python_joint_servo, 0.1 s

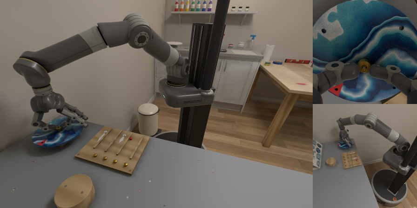R joints -41 52 -37 68 7 82 150, 699 246 61, 0 0 -100, -98 -20 0, 14, tips 0 -21 158, 30 111 168, 0 16 160, -30 110 168. Torso joints 650. Base. Camera 387 836 486, -20 -84 -50, -98 22 1
arm.servo_j([-0.712, 0.916, -0.640, 1.181, 0.124, 1.426, 2.610])
arm.gripper.move(0.014)
arm.move_thumb(0.000, -0.021, 0.158)
arm.move_index(0.030, 0.111, 0.168)
arm.move_middle(0.000, 0.016, 0.160)
arm.move_ring(-0.030, 0.110, 0.168)
torso.move(0.650)
base.move(0.000, 0.000, 0.000)

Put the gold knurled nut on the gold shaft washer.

arm.servo_j([-0.725, 0.927, -0.667, 1.176, 0.144, 1.437, 2.710])
arm.gripper.move(0.000)
arm.move_thumb(0.000, -0.018, 0.156)
arm.move_middle(0.000, 0.012, 0.158)
